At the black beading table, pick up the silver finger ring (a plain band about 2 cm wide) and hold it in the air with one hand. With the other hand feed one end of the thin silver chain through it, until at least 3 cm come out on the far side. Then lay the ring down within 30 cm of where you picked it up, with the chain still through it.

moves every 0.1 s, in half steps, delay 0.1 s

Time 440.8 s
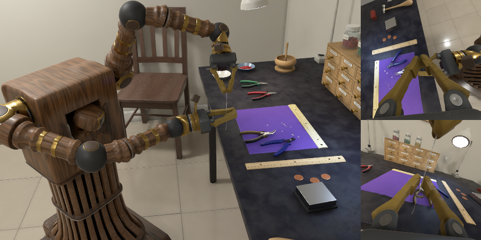C530 R537647514598488515515500401004e421647463 L530625510505568427400500493000e452565542

hold
hold
hold
hold
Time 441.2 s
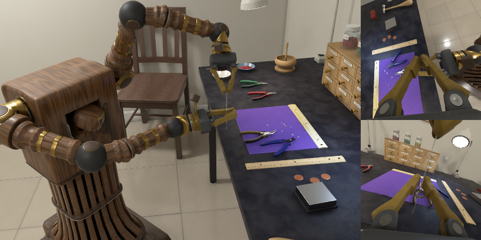C530 R537647514598488515515500401004e421647463 L530625510505568427400500493000e452565542

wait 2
R496502502 L497504503
R496508502 L497510503
R497520500 L497522500
R496528499 L498530499
R497536495500500503500 L498538496
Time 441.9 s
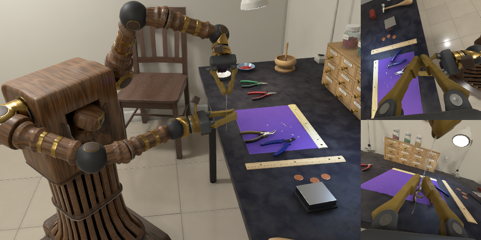C530 R537649513598488515515500401004e421648463 L530628510505568427400500493000e453565541

R496538489e496534510 L498540490
R500536482e493532508 L500538482
R501532474499500502500e492530503 L501534474
R501530469499500502500e492526501 L502532470
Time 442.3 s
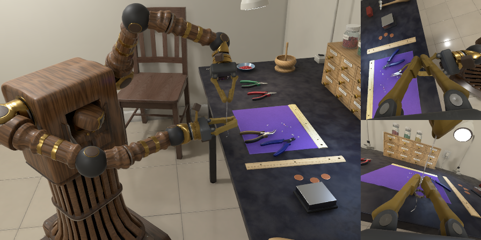C530 R538656511598489515515500401004e420652463 L530634508505568427400500493000e455566540

R499528467500500503500e493522499 L504530469
R499526467500500503500e493522499 L504528469e530538468
R499524470 L504528469
R499522470499500502500 L504526471
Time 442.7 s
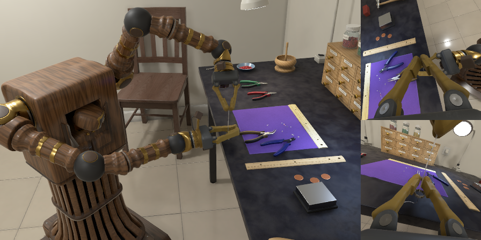C530 R539661506598490515516500401004e418655462 L531639502505568427400500493000e457569537

R498520475499500502500 L503524476
R496516483 L499520483
R495512490 L498516490
hold
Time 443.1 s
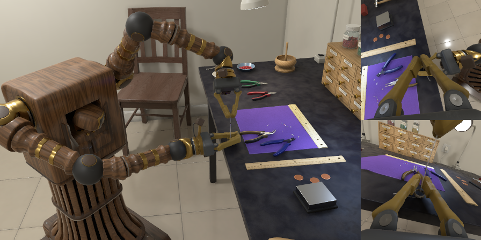C530 R539665502598492516516500401004e417657461 L531643498505568427400500493000e458572534

R494500500 L499506502
L499502502
hold
R495494503
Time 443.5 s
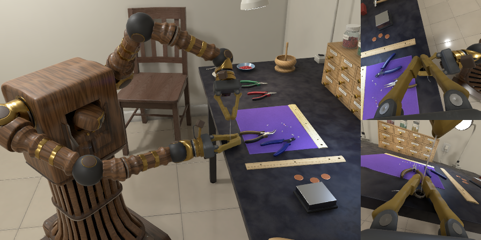C530 R539666501598492516516500401004e417658461 L532644498505568427400500493000e458572534

hold
hold
hold
hold
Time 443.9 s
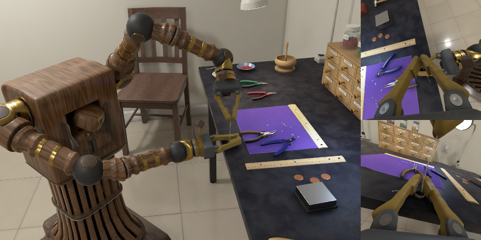C530 R539666501598492516516500401004e417658461 L532644498505568427400500493000e458573534

hold
hold
hold
hold
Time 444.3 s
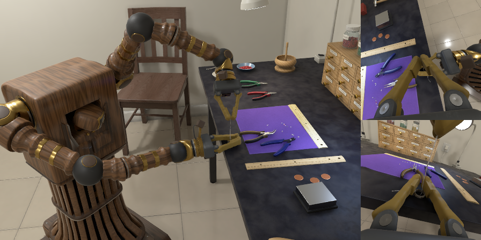C530 R539666501598492516516500401004e417658461 L532644498505568427400500493000e458573534

hold
hold
hold
hold
hold
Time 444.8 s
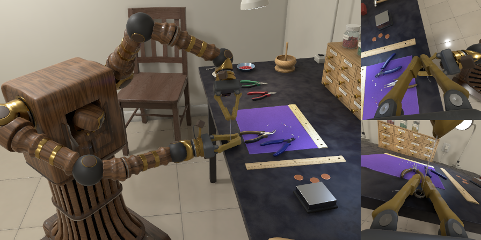C530 R539666501598492516516500401004e417658461 L532644498505568427400500493000e458573534

R493494502500500500527
hold
hold
hold
hold
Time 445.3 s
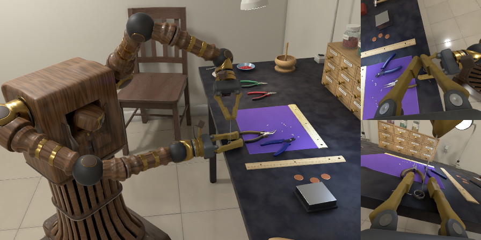C530 R539667501598492516516500401033e417658461 L532644498505568427400500493000e458573534

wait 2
R490492502
R486490501
R473486498
R459484496
R438484491 L497502497
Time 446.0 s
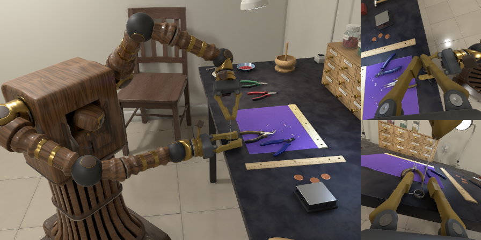C530 R538666501598492515516500401033e416658459 L532644498505568427400500493000e458573534

R423486491500500500500 L499508492
R409482489e458502429 L503520479
R400472487e452498427 L505530467
R393464486 L506538460
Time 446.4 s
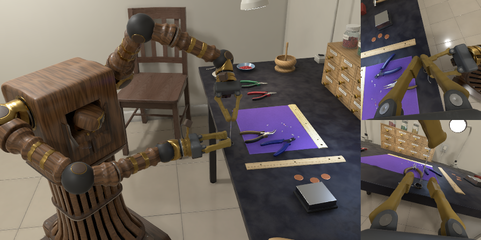C530 R527664499599492515515500401033e411656448 L532646496505568427400500493000e459573533

R390458486 L507544456
R404464488 L507546458
R426470491 L506550463e535556472
R454482495 L506548468e534556474
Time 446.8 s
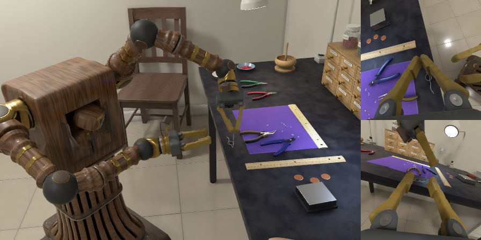C530 R510659497599492515515500401033e403653436 L533653489505568427400500494000e462578530

L504548471e535556475
R490494502 L504544471e534552479
L503540476e531550482
L503530481e529544485
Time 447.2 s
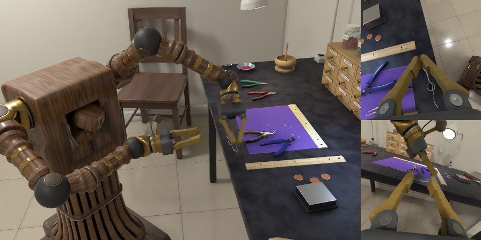C530 R505657496599492515515500401033e400652433 L535661484505568427400500493000e465583527

L499522489e526540488
Le522532490
L497504497
hold
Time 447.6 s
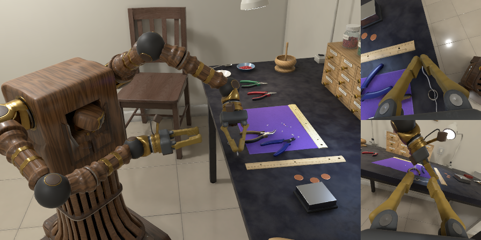C530 R505657496598492515515500401033e400652433 L535665481505568427400500493000e466586526

hold
hold
L497498503500500500530
hold
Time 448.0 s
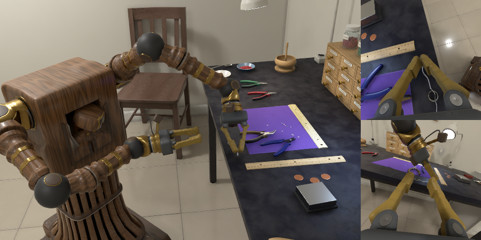C530 R505657496599492515515500401033e400652433 L535665481505568427400500493000e466586525

hold
hold
hold
hold
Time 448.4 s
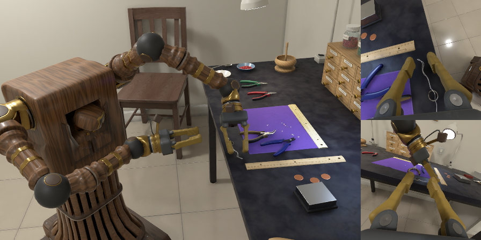C530 R505657496598492515515500401033e400652433 L535665481505568427400500493030e466586525

hold
L497492503
L496486505
L496470510
L497456516
L496438529
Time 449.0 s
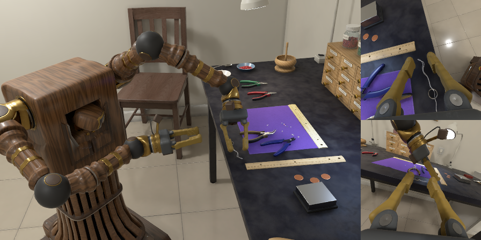C530 R505657496598492515515500401033e400652433 L535663481505568427400500493030e465585526

L496426541e500482516
L493414557e499474523
L492408570e496472529
L491408574e498470533
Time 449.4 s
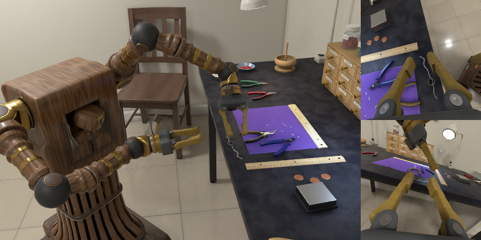C530 R505657496598492515515500401033e400652433 L535651488505568427400500493030e462579529

L492414573e502476531
L494432559
L496450544
L496472526
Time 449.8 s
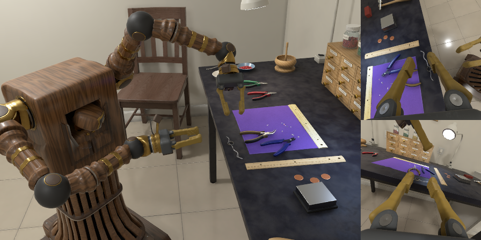C530 R505656496598492515515500401033e400652433 L534638499505568427400500493030e459572535

L497484513
hold
hold
hold
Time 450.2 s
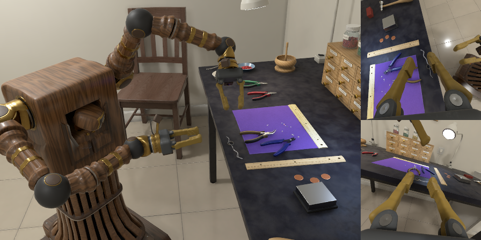C530 R505657496598492515515500401033e400652433 L534635501505568427400500493030e458570537

hold
hold
hold
hold
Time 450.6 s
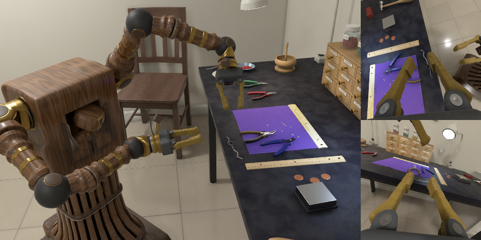C530 R505657496598492515515500401033e400652433 L534635501505568427400500493030e458570537

hold
hold
hold
hold
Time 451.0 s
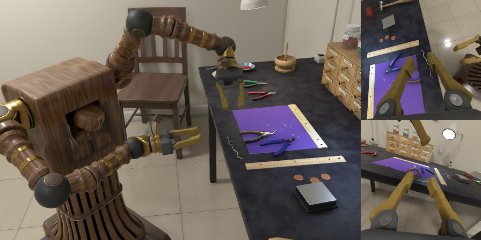C530 R505657496598492515515500401033e400652433 L534635501505568427400500493030e458570537

done
